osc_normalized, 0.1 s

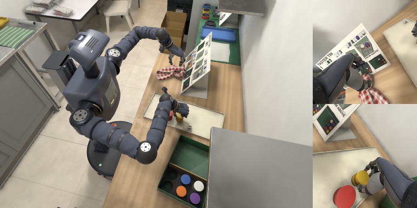R 520 30 63, 0 0 -100, 92 38 0, 29, tips 15 16 125, 15 78 126, 6 44 74, -10 40 66, -22 40 60. L 450 330 205, 0 0 -100, -100 0 0, 40, tips 15 -19 124, 21 -74 125, 4 -75 125, -12 -75 122, -28 -77 109. Base. Camera 470 -594 1002, -10 58 -81, 99 16 0

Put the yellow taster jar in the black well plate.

[0.000, 0.000, 0.000, 0.000, 0.000, 0.000, 0.73, 0.003, 0.028, -0.006, 0.003, -0.028, -0.006, 0.000, 0.000, -0.008, 0.000, 0.000, -0.011, 0.005, 0.000, -0.010, 0.000, 0.000, 0.000, 0.000, 0.000, 0.000, 0.16, 0.000, 0.000, 0.000, 0.000, 0.000, 0.000, 0.000, 0.000, 0.000, 0.000, 0.000, 0.000, 0.000, 0.000, 0.000, 0.000, 0.000, 0.000]
